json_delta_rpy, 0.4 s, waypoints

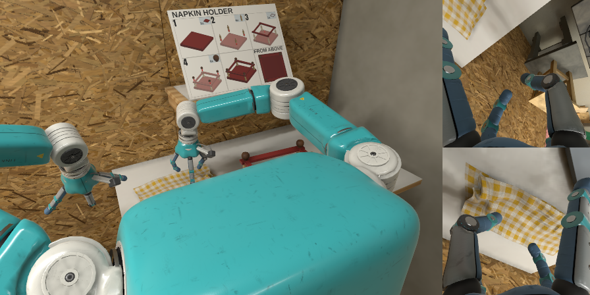R 528 -34 89, 22 1 -97, 18 98 5, 56, tips 0 -35 123, 90 0 114, 0 35 123, -96 0 108. L 424 272 155, 41 1 -91, -89 -19 -40, 22, tips 0 18 123, 96 0 108, 0 -18 123, -95 0 110. Base. Camera -248 178 603, 80 -35 -49, -42 -91 -4

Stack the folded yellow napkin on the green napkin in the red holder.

{"right": {"position": {"x": 20.2, "y": 31.6, "z": -37.6}, "rotation": {"roll": -2.1, "pitch": 5.1, "yaw": 15.8}, "grip": 0.45, "thumb": {"thumb_x": 0.0, "thumb_y": -0.5, "thumb_z": -0.1}, "index": {"index_x": 4.3, "index_y": 0.0, "index_z": -3.8}, "middle": {"middle_x": 0.0, "middle_y": 0.1, "middle_z": -0.1}, "ring": {"ring_x": -0.1, "ring_y": 0.0, "ring_z": -0.3}}, "left": {"position": {"x": 0.2, "y": 0.1, "z": 0.5}, "grip": 0.17, "thumb": {"thumb_x": 0.0, "thumb_y": -0.2, "thumb_z": -0.1}, "index": {"index_x": -0.1, "index_y": 0.0, "index_z": 0.2}, "middle": {"middle_x": 0.0, "middle_y": 0.1, "middle_z": 0.0}, "ring": {"ring_x": -1.3, "ring_y": 0.0, "ring_z": -0.8}}, "base": {"forward": 0.1, "left": 0.0, "turn_left": 0.0}}
